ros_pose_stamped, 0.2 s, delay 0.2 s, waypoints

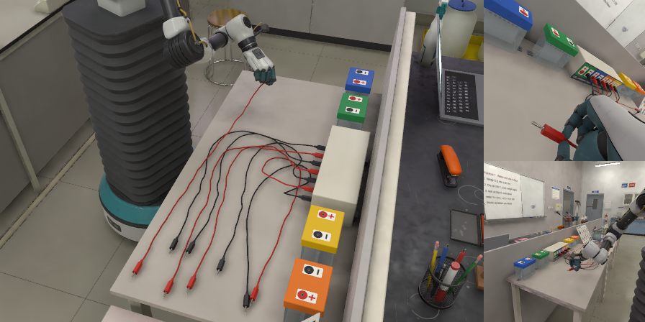R 183 -497 81, -4 -14 -99, -14 -98 15, 0, tips 17 36 106, 19 54 107, 7 45 63, -10 43 56, -22 42 50. Base. Camera -944 -1387 1019, 55 49 -67, 67 -75 0
pose: {position: {x: 0.1827, y: -0.4966, z: 0.0805}, orientation: {x: 0.995, y: -0.073, z: -0.017, w: 0.072}}
gripper: {position: 0.0000}
thumb: {thumb_x: 0.0173, thumb_y: 0.0362, thumb_z: 0.1057}
index: {index_x: 0.0191, index_y: 0.0538, index_z: 0.1071}
middle: {middle_x: 0.0066, middle_y: 0.0449, middle_z: 0.0627}
ring: {ring_x: -0.0101, ring_y: 0.0433, ring_z: 0.0558}
little: {little_x: -0.0219, little_y: 0.0417, little_z: 0.0504}
base: {forward: 0.0000, left: 0.0000, turn_left: 0.000}

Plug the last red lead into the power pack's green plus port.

pose: {position: {x: 0.1946, y: -0.5370, z: 0.0985}, orientation: {x: 0.982, y: -0.159, z: -0.021, w: 0.095}}
gripper: {position: 0.0006}
thumb: {thumb_x: 0.0178, thumb_y: 0.0402, thumb_z: 0.1036}
index: {index_x: 0.0195, index_y: 0.0501, index_z: 0.1051}
middle: {middle_x: 0.0066, middle_y: 0.0450, middle_z: 0.0626}
ring: {ring_x: -0.0102, ring_y: 0.0436, ring_z: 0.0556}
little: {little_x: -0.0213, little_y: 0.0412, little_z: 0.0508}
base: {forward: -0.0001, left: -0.0007, turn_left: 0.000}
